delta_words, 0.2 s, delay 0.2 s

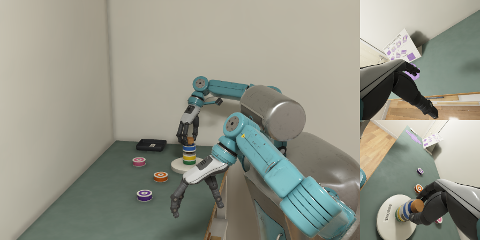R 31 655 1882, 1 100 1, -63 1 -78, 41, tips 15 18 125, 21 75 126, 4 75 126. L 39 568 1124, 0 100 0, 96 0 28, 96, tips 15 12 123, 21 -106 124, 4 -106 125. Base. Camera 773, 0 29 96, 100 1 0

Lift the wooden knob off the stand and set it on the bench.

R left 2 up 1 cw 50 open 1t500500500i500500500m500500500 L right 0 B500500500
